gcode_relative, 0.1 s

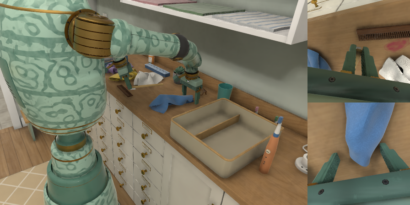R 596 -97 22, 9 0 -100, 0 100 0, 80. L 363 122 61, 27 -14 -95, 45 90 -1, 12. Base. Camera -200 -851 600, 52 70 -49, 81 -58 3

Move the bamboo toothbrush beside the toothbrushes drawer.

T1 G91 G1 X-0.5 Y-0.1 Z3.4
T2 G91 G1 X5.1 Y-0.6 Z-1.7 A0.0 B0.0 C3.0 S8.6
